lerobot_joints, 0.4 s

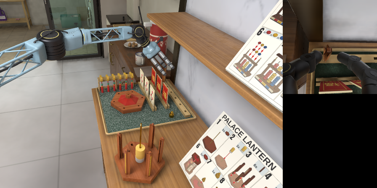R joints -22 84 -81 41 65 51 107, 1135 -55 945, 53 -37 -77, -52 -85 6, 30, tips 0 -28 175, 30 124 157, 0 25 178, -30 124 157. Torso joints 477. Base. Camera 174 -806 1533, 59 57 -57, 71 -70 3
{"j1.pos": -22.1, "j2.pos": 84.2, "j3.pos": -81.1, "j4.pos": 40.5, "j5.pos": 65.2, "j6.pos": 50.8, "j7.pos": 107.4, "grip.pos": 19, "thumb_x.pos": 0.0, "thumb_y.pos": -27.8, "thumb_z.pos": 175.5, "index_x.pos": 30.3, "index_y.pos": 124.1, "index_z.pos": 157.3, "middle_x.pos": 0.0, "middle_y.pos": 25.1, "middle_z.pos": 177.7, "ring_x.pos": -30.3, "ring_y.pos": 124.5, "ring_z.pos": 156.9, "t1.pos": 477.1, "forward.pos": 0.0, "left.pos": 0.0, "turn_left.pos": 0.0}

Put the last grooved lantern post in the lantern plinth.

{"j1.pos": -19.8, "j2.pos": 85.7, "j3.pos": -80.9, "j4.pos": 36.5, "j5.pos": 64.8, "j6.pos": 50.5, "j7.pos": 109.5, "grip.pos": 20, "thumb_x.pos": 0.0, "thumb_y.pos": -28.6, "thumb_z.pos": 175.0, "index_x.pos": 30.3, "index_y.pos": 123.7, "index_z.pos": 157.6, "middle_x.pos": 0.0, "middle_y.pos": 25.5, "middle_z.pos": 177.2, "ring_x.pos": -30.3, "ring_y.pos": 124.6, "ring_z.pos": 156.7, "t1.pos": 477.1, "forward.pos": 0.0, "left.pos": 0.0, "turn_left.pos": 0.0}
